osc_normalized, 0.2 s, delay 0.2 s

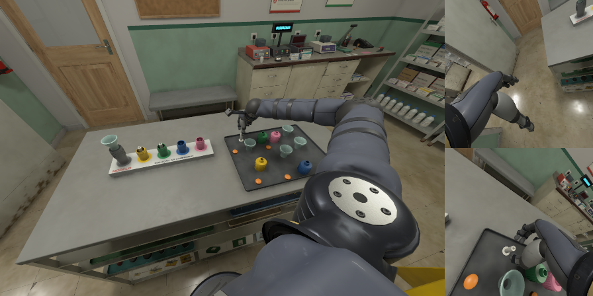R 536 -551 73, 0 0 -100, 82 -58 0, 33, tips 15 23 125, 24 71 125, 6 71 125, -10 40 66, -22 39 59. L 349 506 295, 0 0 -100, -100 0 0, 96, tips 15 12 123, 21 -106 124, 4 -106 125, -13 -107 122, -28 -104 102. Base. Head -41 45. Camera 112 -53 584, 54 -46 -70, -65 -76 0

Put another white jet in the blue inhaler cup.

[0.003, -0.001, -0.040, 0.000, 0.000, 0.000, 0.59, 0.000, 0.014, 0.000, 0.000, -0.014, 0.000, 0.000, -0.014, 0.000, 0.000, 0.000, 0.000, 0.000, 0.000, 0.000, 0.000, 0.000, 0.000, 0.000, 0.000, 0.000, -1.00, 0.000, 0.000, 0.000, 0.000, 0.000, 0.000, 0.000, 0.000, 0.000, 0.000, 0.000, 0.000, 0.000, 0.000, 0.000, 0.000, 0.000, 0.000, 0.000, 0.000]
